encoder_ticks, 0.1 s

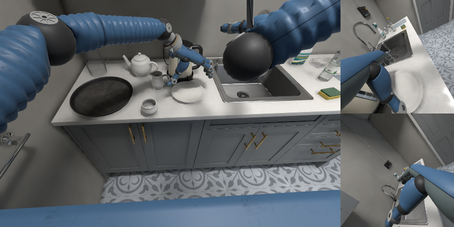R joints 141 27 45 141 56 109 42, 627 -310 423, 97 -3 -24, -3 -100 0, 154, tips 26 -17 196, 37 167 199, 7 168 200, -22 168 194. L joints 95 0 66 48 -47 -45 -39, 805 -152 91, 0 0 -100, -31 95 0, 154, tips 26 49 174, 37 -198 175, 7 -199 176, -22 -200 170. Torso joints 349. Camera 102 -7 602, 68 -3 -74, -5 -100 0
3647,2359,2557,3653,2680,3284,2529,154,26,-17,196,37,167,199,7,168,200,-22,168,194,3133,2044,2804,2593,1514,1537,1601,154,26,49,174,37,-198,175,7,-199,176,-22,-200,170,349

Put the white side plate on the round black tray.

3647,2358,2557,3652,2680,3284,2528,154,26,-17,196,37,167,199,7,168,200,-22,168,194,3107,2037,2800,2574,1515,1548,1582,154,27,46,176,37,-196,176,7,-198,176,-22,-198,171,349
